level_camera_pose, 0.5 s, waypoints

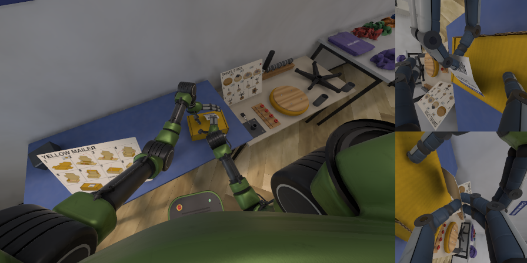R 90 699 480, 3 24 97, 0 -97 24, 0, tips 0 -7 144, 12 5 146, -12 6 146. L 67 703 500, 74 67 -2, -67 73 -13, 126, tips 0 81 142, 12 -81 143, -12 -80 143. Base. Camera 852, 0 87 49, 100 0 0
R523675370503524597500403524000t500500500i500500500m500500500 L517676375574567498433573487126t500500500i500500500m500500500 B500500500

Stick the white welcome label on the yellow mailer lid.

R523680370504537593497407537000t500508496i500494497m500493497 L516675375575566497434574487126t500511494
